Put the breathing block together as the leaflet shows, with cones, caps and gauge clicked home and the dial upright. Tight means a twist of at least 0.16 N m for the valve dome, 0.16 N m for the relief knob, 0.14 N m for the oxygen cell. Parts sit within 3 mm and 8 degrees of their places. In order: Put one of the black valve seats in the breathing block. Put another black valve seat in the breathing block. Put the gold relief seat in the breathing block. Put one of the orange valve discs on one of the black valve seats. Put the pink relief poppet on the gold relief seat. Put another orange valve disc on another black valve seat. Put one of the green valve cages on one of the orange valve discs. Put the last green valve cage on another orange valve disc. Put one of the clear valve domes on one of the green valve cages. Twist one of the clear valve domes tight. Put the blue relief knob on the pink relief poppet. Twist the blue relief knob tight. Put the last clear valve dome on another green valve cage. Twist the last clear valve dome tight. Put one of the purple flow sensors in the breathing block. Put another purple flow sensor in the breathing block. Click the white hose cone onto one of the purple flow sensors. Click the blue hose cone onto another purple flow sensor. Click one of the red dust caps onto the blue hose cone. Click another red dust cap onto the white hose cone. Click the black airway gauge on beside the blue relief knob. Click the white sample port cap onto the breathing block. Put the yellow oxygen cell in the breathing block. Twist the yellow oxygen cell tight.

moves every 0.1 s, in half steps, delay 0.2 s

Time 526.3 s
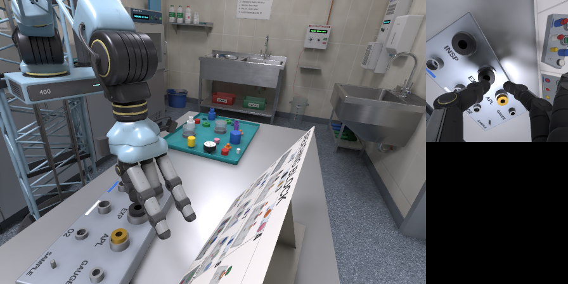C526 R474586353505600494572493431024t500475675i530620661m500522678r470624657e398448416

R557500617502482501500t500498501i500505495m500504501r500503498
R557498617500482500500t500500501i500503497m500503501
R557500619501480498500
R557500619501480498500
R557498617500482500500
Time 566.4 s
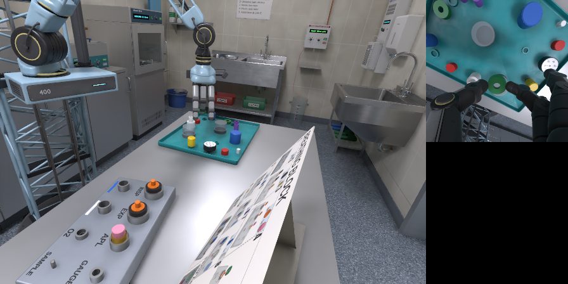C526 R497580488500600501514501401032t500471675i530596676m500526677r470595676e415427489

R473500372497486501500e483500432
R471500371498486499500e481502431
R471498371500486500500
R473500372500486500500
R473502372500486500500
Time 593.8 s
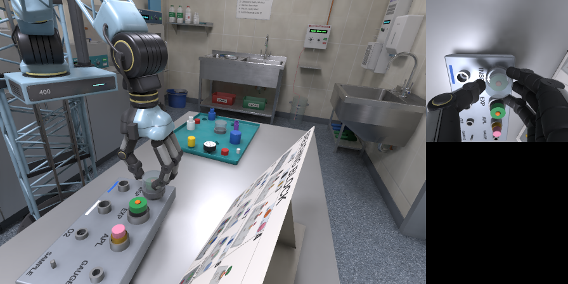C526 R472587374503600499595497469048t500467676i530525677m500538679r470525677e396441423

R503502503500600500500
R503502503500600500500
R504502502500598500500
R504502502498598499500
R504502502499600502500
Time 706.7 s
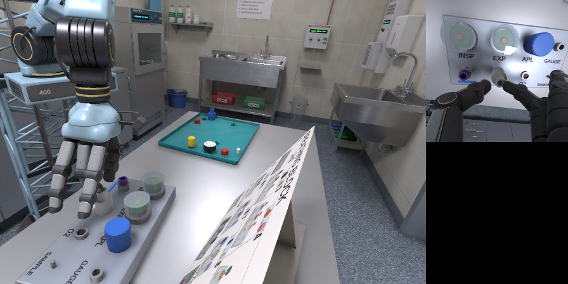C526 R449582361499600493484493402023t500476674i530606672m500522677r470602673e425443456

R542500622i500514489m500502501r500512491e503478586
R542500624t500498501i500511491r500509493
R542500624i500509492r500505495
R542500624m500501500
R542500624i500505496r500505496
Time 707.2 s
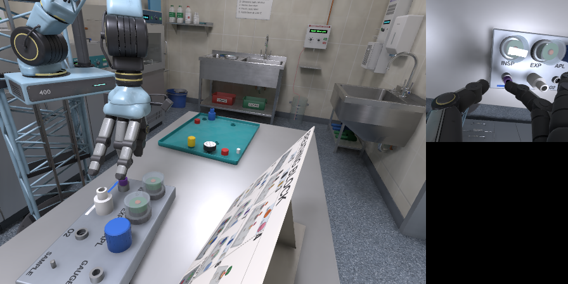C526 R459580389499600492484492402030t500472675i530620661m500525678r470620661e424436477

R543502624502500501500r500503497e494492582
R542502624
R542500624i500501499r500505496
R542500624r500503497
R542500624
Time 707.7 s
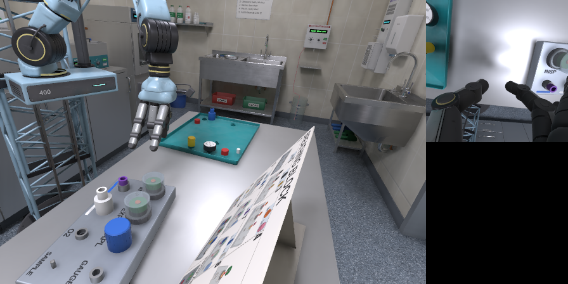C526 R469580422498600492484492402031t500472676i530625657m500526678r470619662e422433498

R543500624r500505496
R542500624r500505496e488506575
R542500624e490510576
R542502624r500503497
R542500624r500502498
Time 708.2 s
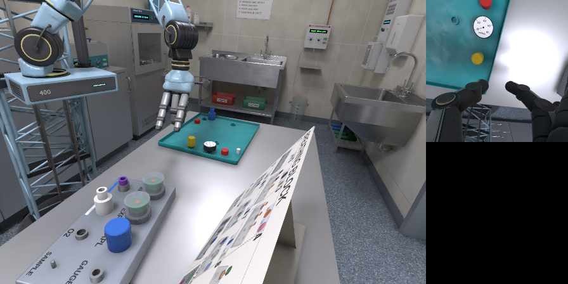C526 R480580454498600492484492402031t500472676i530625657m500526678r470621660e418432517

R540500623
R542500624
R542500624
R542500624e493524564
R542500624e493528564
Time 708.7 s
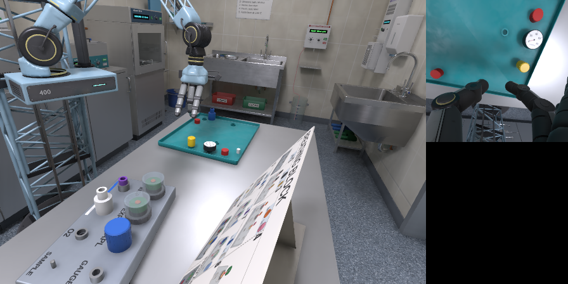C526 R491580486498600492484492402031t500472676i530625657m500526678r470624657e415436535

R543500624e495530559
R542502622e497530555
R541500621e498532551
R538502618e500532548
R536504606e502534542
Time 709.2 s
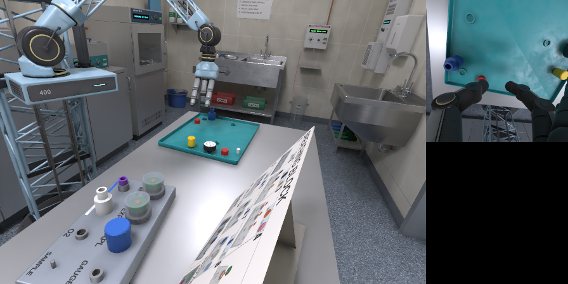C526 R502580518498600492484491402031t500472676i530625657m500526678r470625657e413443551

R528520579
R519536549
R508538523
R500530506
R498516499
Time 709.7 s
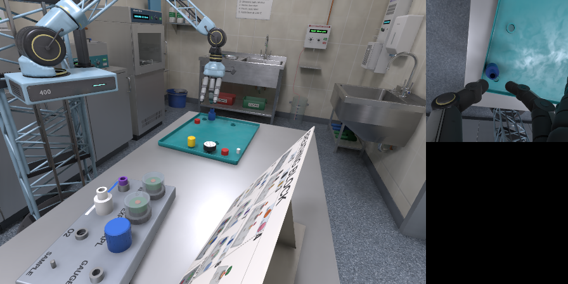C526 R509583541498600491484491402031t500472676i530625657m500526678r470625657e414452561

hold
hold
hold
R499506497
R501514498
R500526500
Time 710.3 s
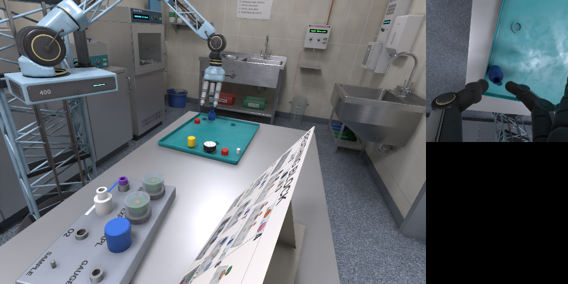C526 R509589543498600492484492402031t500472676i530625657m500526678r470625657e415454562

R500532500t500502500m500499500
R498530499t500505500m500495500
R499522497t500508500m500492500
R499514497t500510500m500489500
R500510500t500506498i500498502m500492497r500498501
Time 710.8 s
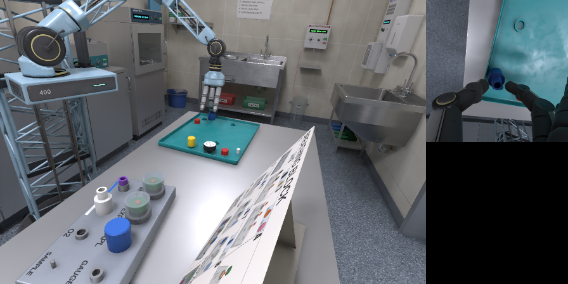C526 R510594543498600492484492402030t500472676i530625657m500526678r470625657e418457562

Rt500513495i500495505m500481492r500494505
R500504500t500520491i500493506m500469484r500493506
Rt500521490i500492507m500467483r500492506
Rt500521490i500492506m500466483r500492506
Rt500521491i500492506r500492506
